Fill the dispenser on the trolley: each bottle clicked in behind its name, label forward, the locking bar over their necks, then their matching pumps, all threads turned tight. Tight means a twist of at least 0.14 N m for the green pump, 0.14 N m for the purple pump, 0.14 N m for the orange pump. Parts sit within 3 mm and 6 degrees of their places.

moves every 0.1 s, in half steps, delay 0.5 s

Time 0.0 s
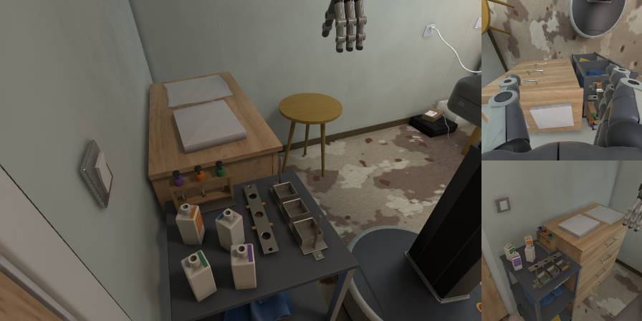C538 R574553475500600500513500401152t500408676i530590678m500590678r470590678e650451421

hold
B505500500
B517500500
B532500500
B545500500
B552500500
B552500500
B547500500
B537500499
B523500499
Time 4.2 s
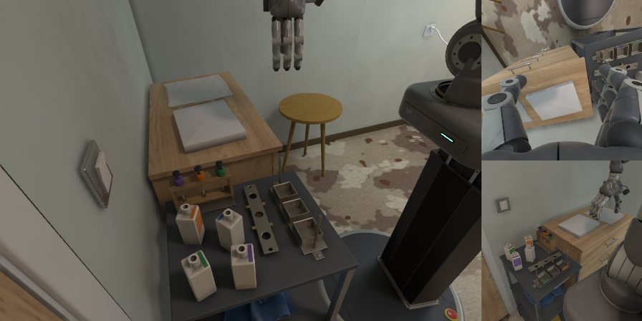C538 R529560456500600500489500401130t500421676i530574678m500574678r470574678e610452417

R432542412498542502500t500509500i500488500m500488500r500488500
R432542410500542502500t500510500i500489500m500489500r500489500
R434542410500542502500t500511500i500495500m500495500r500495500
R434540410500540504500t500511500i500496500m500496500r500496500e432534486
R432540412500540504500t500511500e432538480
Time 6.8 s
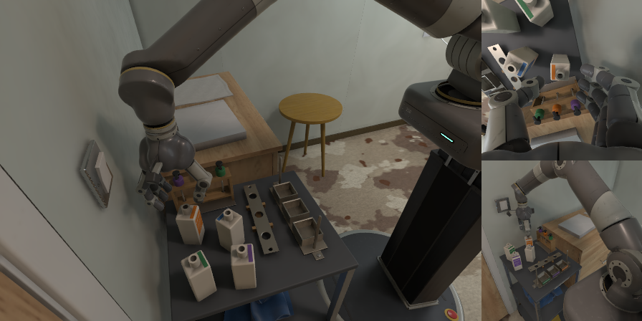C538 R456606359498600501401498511064t500455676i530542678m500542678r470542678e543496388

R500560500t500512500i500488500m500488500r500488500
R500540500t500512500i500488500m500488500r500488500
R500518500t500501500i500499500m500499500r500499500
Rt500507498i500498499m500497499r500498499
Rt500516495i500493498m500492498r500493498
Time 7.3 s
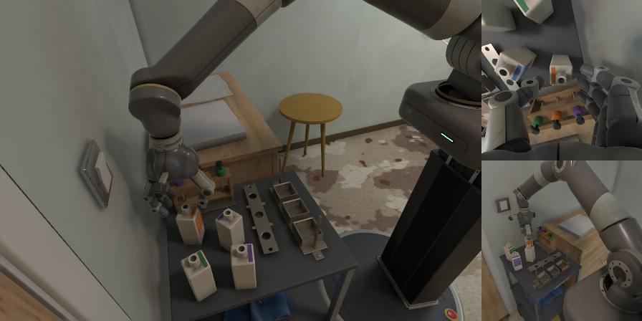C538 R457616360497600501401497511064t500455676i530542678m500542678r470542678e541498388

Rt500526492i500487497m500486497r500487497
Rt500525492i500488497m500486497r500487497
Rt500525492i500488497m500484496r500486497
R500496502i500487497
R500484502
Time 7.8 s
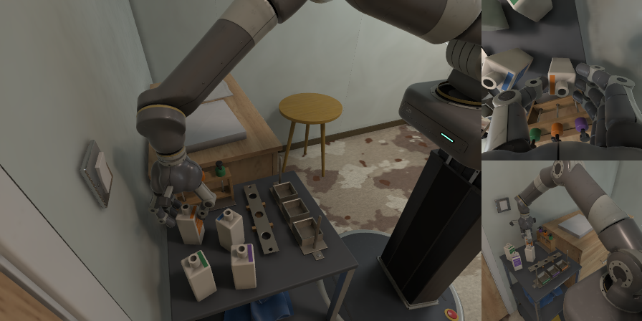C538 R457623360497600501401497511047t500464676i530534678m500534678r470534678e539503387

R502464500
R506430502498498500500e518460514
R512404506e530444519
R526392515500496500500e542428519
R549398523500492500500e555420523
R573426534500488500500e565416530
R593456548500486498500e569422536
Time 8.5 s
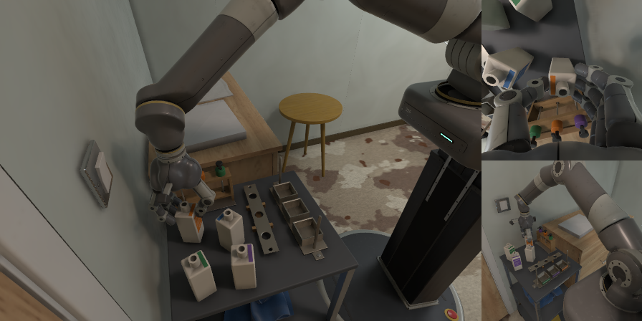C538 R457620360497600501401497511044t500466675i530531677m500534678r470532678e540501388

R603480552500484498500e569430536
R605494554500484498500
R609498553500484498500
R609498553500484498500
R609498553500482496500
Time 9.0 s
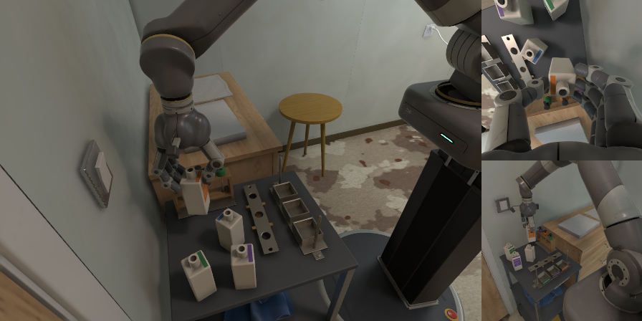C538 R467595365495600500400495505044t500466675i530531677m500534678r470532678e553481394

R605502554500482496500
R601516552502484498500
R595534548502486498500
R571558534500490498500
R545576523500494498500
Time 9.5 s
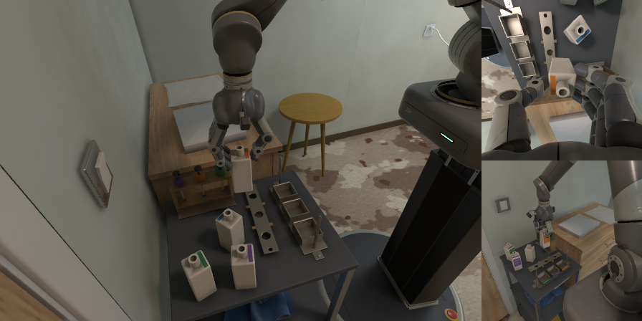C538 R496593380495600499401495489044t500466675i530531677m500534678r470532678e574463403

R520568512500496498500
R506542502
R504518500
hold
hold
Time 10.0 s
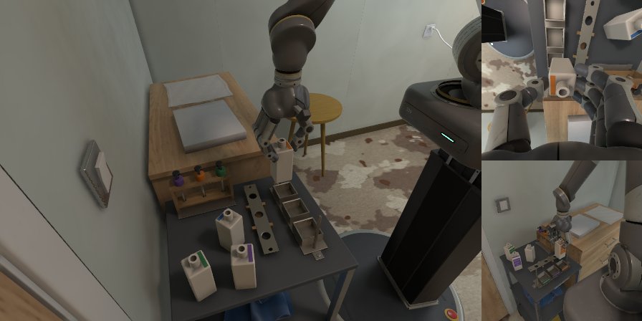C538 R522601392496600499403496475044t500466675i530531677m500533678r470532678e587456406

hold
hold
R498504498
R498514498502502502500
R500524500
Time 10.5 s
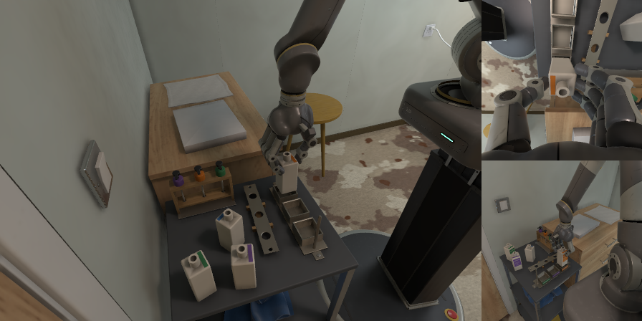C538 R525612394497600499404496473044t500466675i530531677m500533678r470532678e580460408

R500528500e476516505
R500526500
R500518500
R502508498
hold
hold
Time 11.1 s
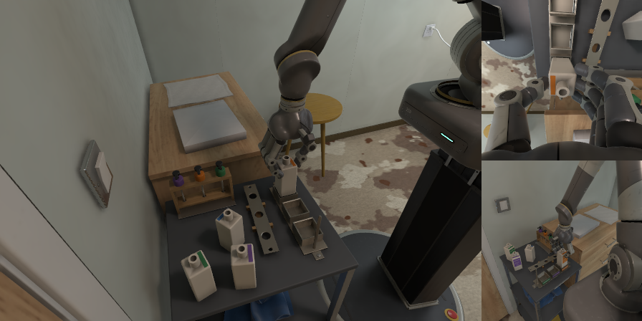C538 R525616394496600500403496474044t500466675i530531677m500533678r470532678e577462407

R500498502
hold
hold
R500504500
R500510500
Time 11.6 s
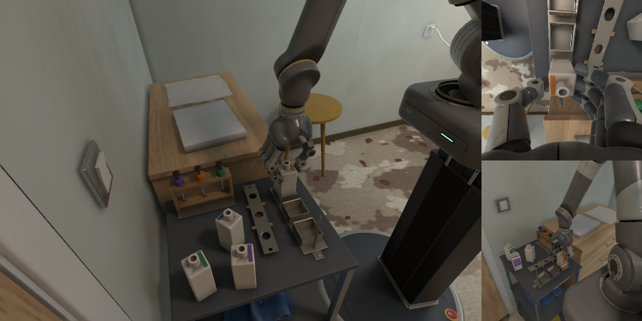C538 R525620394496600500403496474044t500466675i530531677m500533678r470532678e574464407

R500516500
R500520500
R500520500
R500524500m500485497r500487497
hold
hold
